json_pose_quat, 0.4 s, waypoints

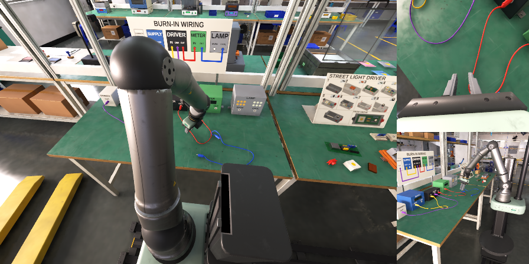R 45 -456 93, 29 -19 -94, -54 -84 0, 25. Base. Head -84 48. Camera -59 71 660, 7 -67 -74, -99 -10 0
{"arm": {"position": [0.045, -0.456, 0.093], "rotation": [0.051, 0.944, -0.279, 0.168], "gripper": 0.025}, "base": [0.000, 0.000, 0.000], "head": [-1.466, 0.833]}

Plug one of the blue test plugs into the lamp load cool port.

{"arm": {"position": [-0.032, -0.352, 0.067], "rotation": [0.017, 0.974, -0.088, 0.207]}, "head": [-1.463, 0.833]}
